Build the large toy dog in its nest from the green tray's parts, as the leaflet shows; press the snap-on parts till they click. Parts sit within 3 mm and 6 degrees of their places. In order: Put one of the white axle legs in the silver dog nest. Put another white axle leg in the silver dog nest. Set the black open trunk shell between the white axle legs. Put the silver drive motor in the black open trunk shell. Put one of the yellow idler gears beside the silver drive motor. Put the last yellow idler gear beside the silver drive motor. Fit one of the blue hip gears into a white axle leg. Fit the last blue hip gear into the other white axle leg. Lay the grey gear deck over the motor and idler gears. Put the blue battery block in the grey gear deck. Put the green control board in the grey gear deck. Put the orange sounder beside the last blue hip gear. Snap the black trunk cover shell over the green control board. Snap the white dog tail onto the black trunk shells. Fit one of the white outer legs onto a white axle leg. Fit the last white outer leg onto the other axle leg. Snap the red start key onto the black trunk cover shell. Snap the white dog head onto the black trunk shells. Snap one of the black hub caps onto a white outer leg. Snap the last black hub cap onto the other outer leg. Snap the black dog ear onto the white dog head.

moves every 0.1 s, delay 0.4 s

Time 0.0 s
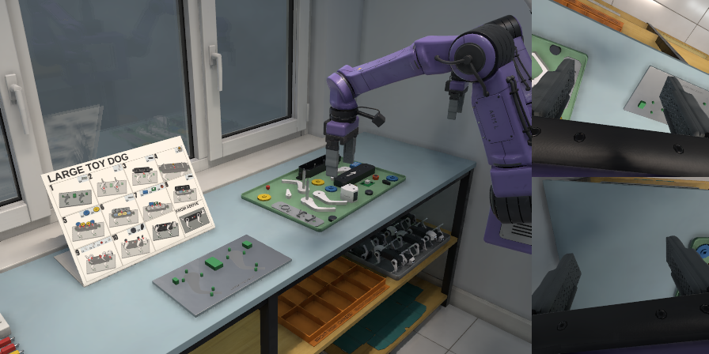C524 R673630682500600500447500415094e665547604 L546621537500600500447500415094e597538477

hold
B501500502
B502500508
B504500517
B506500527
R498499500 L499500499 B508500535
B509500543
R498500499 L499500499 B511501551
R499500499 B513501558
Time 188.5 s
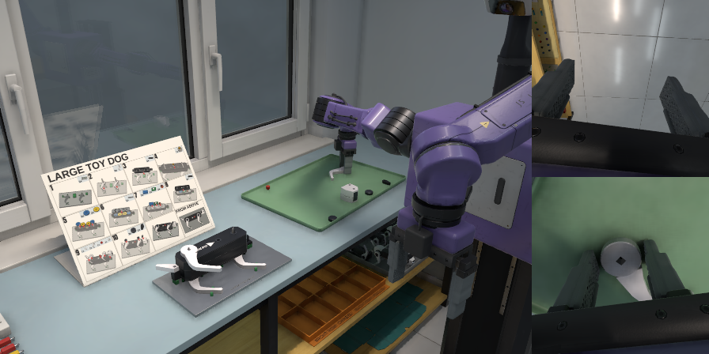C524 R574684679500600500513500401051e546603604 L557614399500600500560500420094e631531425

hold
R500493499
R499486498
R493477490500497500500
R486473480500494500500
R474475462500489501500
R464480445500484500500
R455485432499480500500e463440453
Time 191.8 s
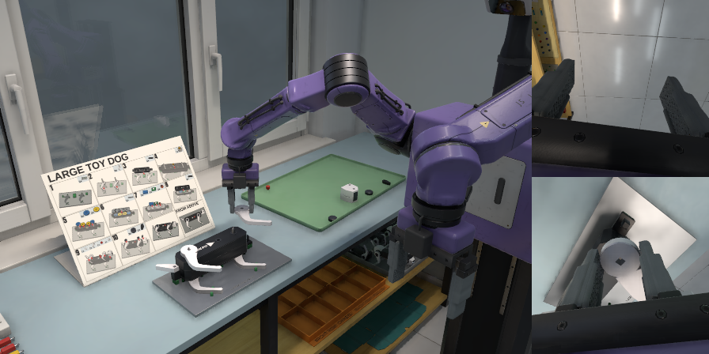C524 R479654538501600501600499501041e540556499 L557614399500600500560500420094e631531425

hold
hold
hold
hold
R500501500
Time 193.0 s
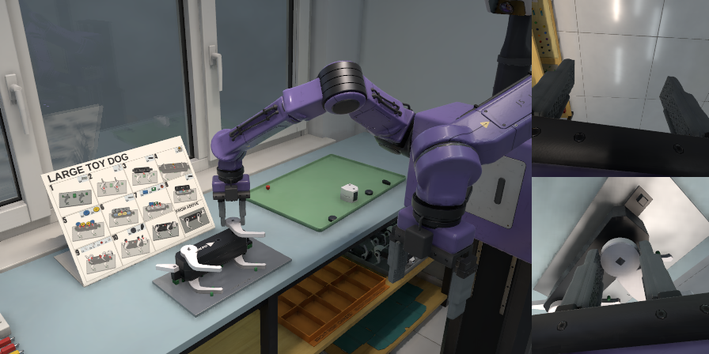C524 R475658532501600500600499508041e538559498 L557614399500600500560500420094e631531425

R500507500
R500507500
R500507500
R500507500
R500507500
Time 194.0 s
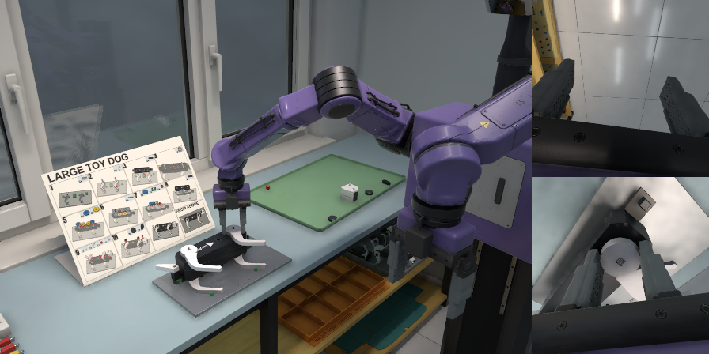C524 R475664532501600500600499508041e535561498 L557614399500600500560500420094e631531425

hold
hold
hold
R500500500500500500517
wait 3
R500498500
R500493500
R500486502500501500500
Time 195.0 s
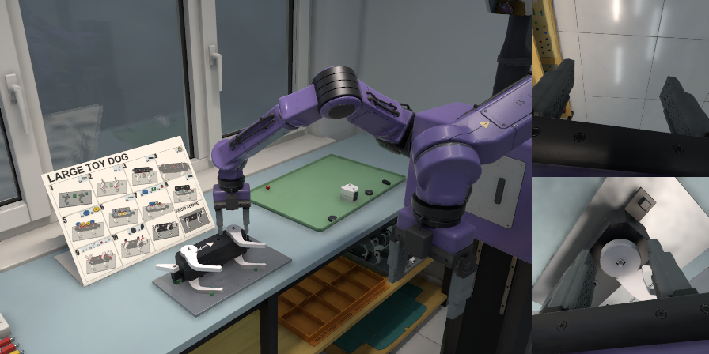C524 R475664532500600500600500508058e535561498 L557614399500600500560500420094e631531425

R502481508500502500500
R505481518500503500500
R508486538500506500500
R511493557500509500500e488493521
R515498573500511500500e481496529
R517500581500512500487e478498535
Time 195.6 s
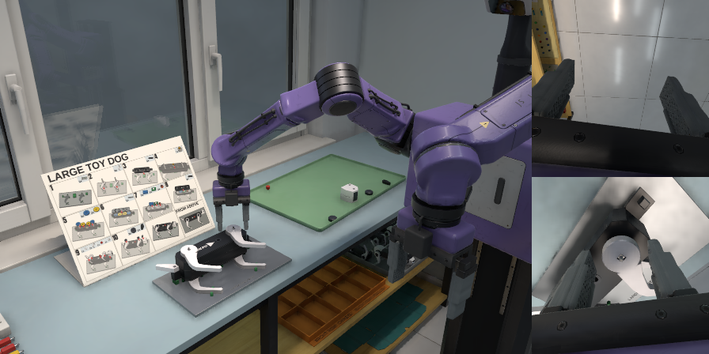C524 R475661532500600500600500507058e536559499 L557614399500600500560500420094e631531425

R518500585500513500500e476499542
R519500586501513500500e476501546
R519500586501514500500e477503550
R519500587501514500500e478506553
R518501587501514500500e480509557
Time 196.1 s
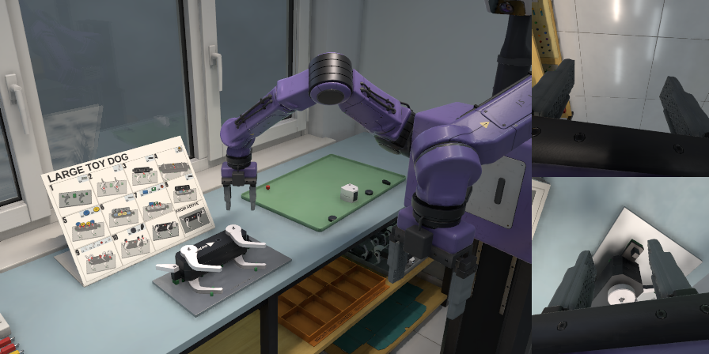C524 R480657556500600500600500495047e531556508 L557614399500600500560500420094e631531425

R518503587501513500500e483513560
R518509587501513500500e486519564
R519516586501513501500e489525566
R518524582501513501500e492531567
R516529574501511501500e497533562
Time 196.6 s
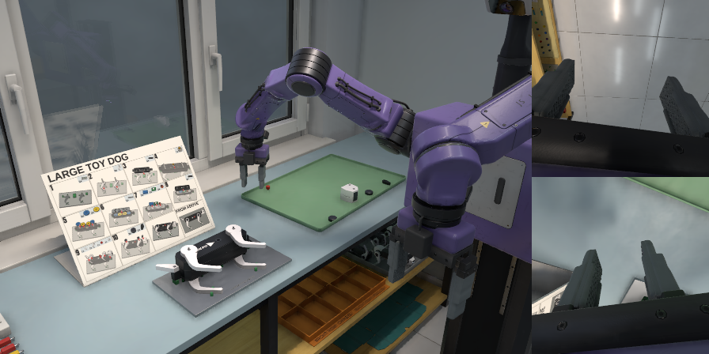C524 R488657592500600500597500475045e522557530 L557614399500600500560500420094e631531425

R511531556501509500500e500532550
R507528536e501526535
R503520518501503501500e500517518
R501512507501501501500e500509508
hold
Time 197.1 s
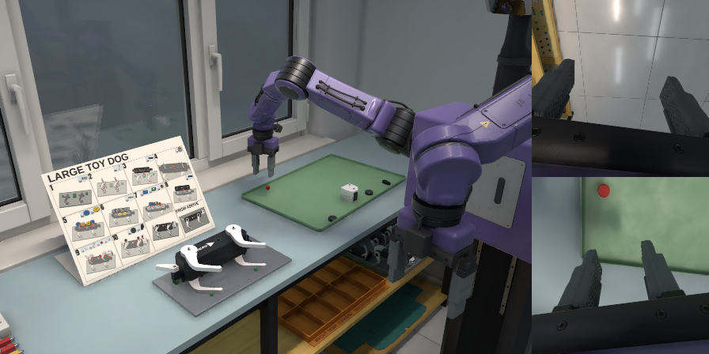C524 R496665627500600499590499457045e517568558 L557614399500600500560500420094e631531425

R499502500
hold
hold
R501503501500500500479
R502507503
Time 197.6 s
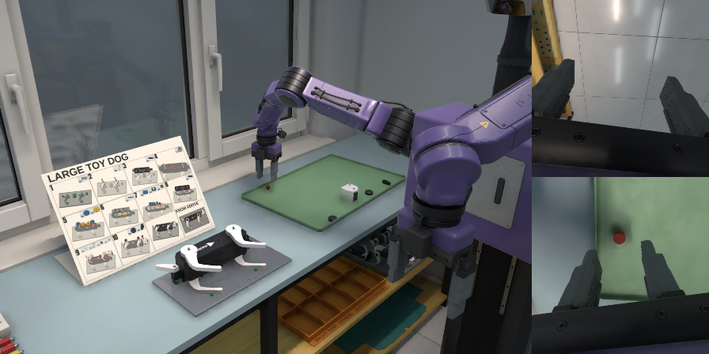C524 R498673637500600500588500453045e518575568 L557614399500600500560500420094e631531425

R503516504
R502523504
R502522503
R501517501
hold
hold
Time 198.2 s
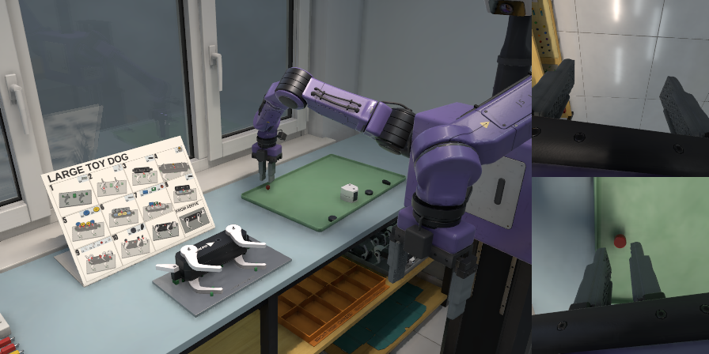C524 R498675637500600500588500453024e518576569 L557614399500600500560500420094e631531425

R500500500
R500500500500500500476
hold
hold
hold
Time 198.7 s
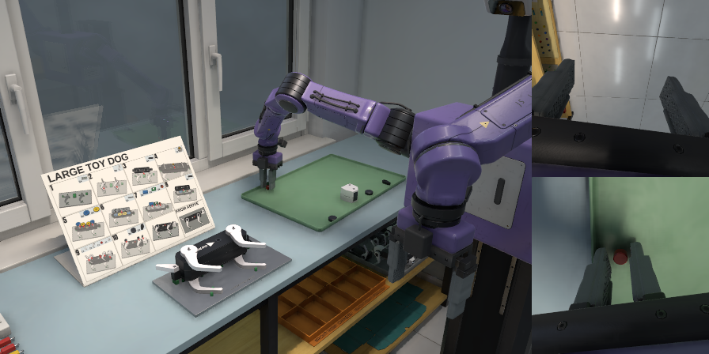C524 R499682638500600500588500453024e518580572 L557614399500600500560500420094e631531425

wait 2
R500494500
R499487498
R497478491
R495473480
R490474462e494476462
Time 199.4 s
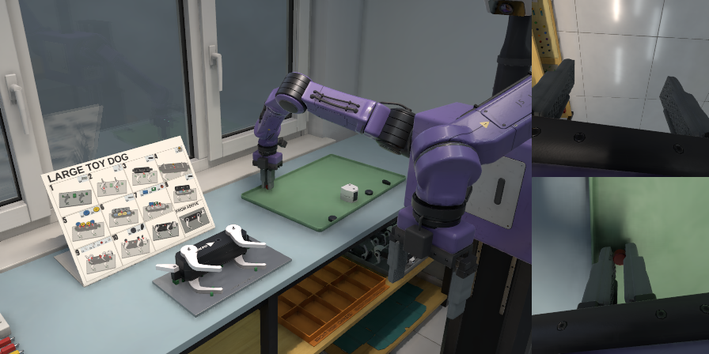C524 R499682638500600500588500453014e518580572 L557614399500600500560500420094e631531425

R485478445500501500500e494475451
R481481431e496474441
R479481423e501474437
R478480419e506476436
R478480418499501499500e511478437
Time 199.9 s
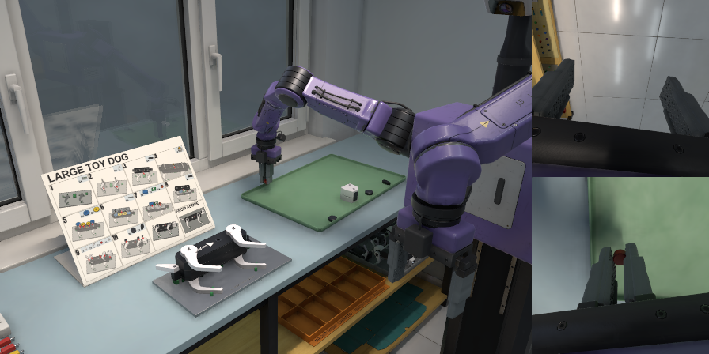C524 R497674633500600500588500453014e517573565 L557614399500600500560500420094e631531425

R478480417e515482439
R478480417e519484441
R477481417e522487444
R477481418499501500500e524490448
R478482418e525493452
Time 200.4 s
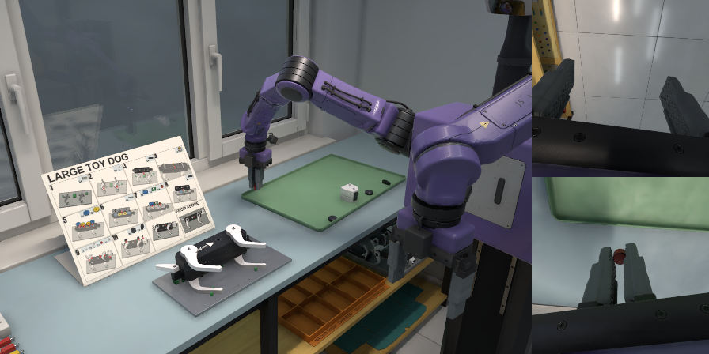C524 R488665601499600501588501452014e518563538 L557614399500600500560500420094e631531425

R478484418e525497457
R478489418499501499500e523501461
R477494418e519506466
R478499421
R480502426500501500500
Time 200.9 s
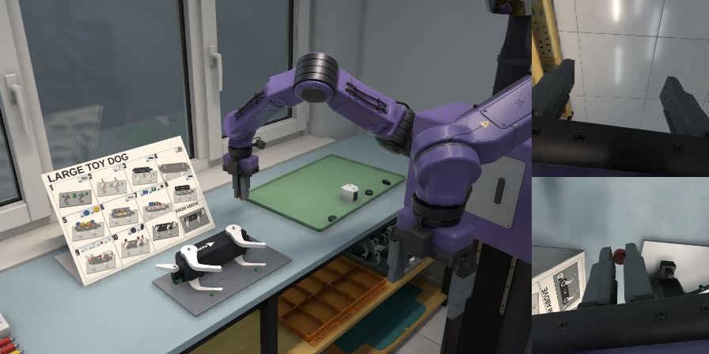C524 R478657567499600501587501451014e527557514 L557614399500600500560500420094e631531425

R484509442
R489516459
R494518477499500500500
R497516489
R499509497e497507498
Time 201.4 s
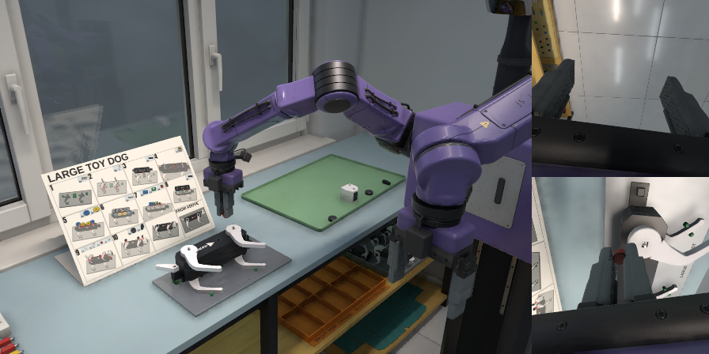C524 R469654534500600501586500450014e535560500 L557614399500600500560500420094e631531425

hold
R500501500
hold
hold
hold
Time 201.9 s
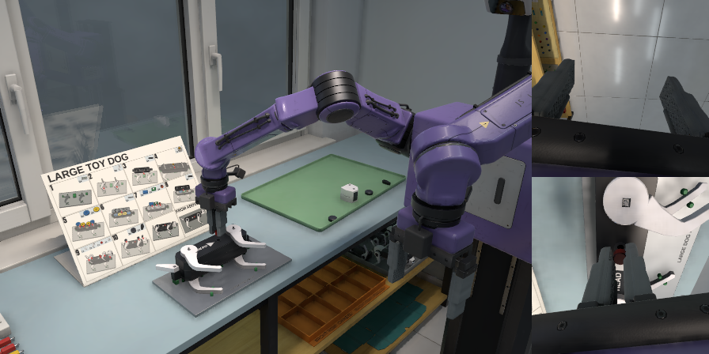C524 R466660523500600500586500449014e534564497 L557614399500600500560500420094e631531425

hold
R500501500
R500502500
R500505500
R500506500
R500507499
R500506499
